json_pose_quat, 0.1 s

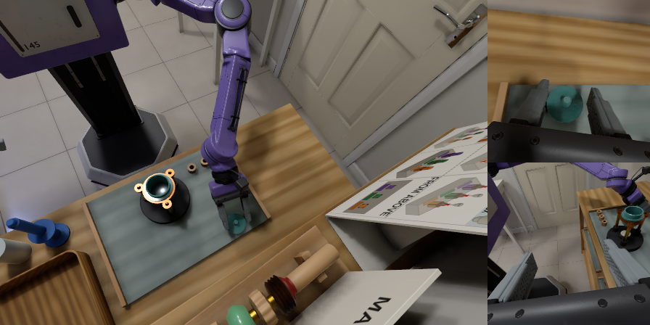R 352 -170 263, 1 92 -40, 100 1 5, 94. L 731 218 62, 77 -12 -62, -15 -99 0, 55. Camera 822 87 781, -29 29 -91, 49 86 12
{"right": {"position": [0.352, -0.170, 0.263], "rotation": [0.372, -0.579, -0.604, -0.401], "gripper": 0.094}, "left": {"position": [0.731, 0.218, 0.062], "rotation": [0.032, 0.899, -0.067, 0.432], "gripper": 0.055}}

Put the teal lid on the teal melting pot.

{"left": {"position": [0.734, 0.218, 0.047], "rotation": [0.031, 0.899, -0.066, 0.433], "gripper": 0.031}}
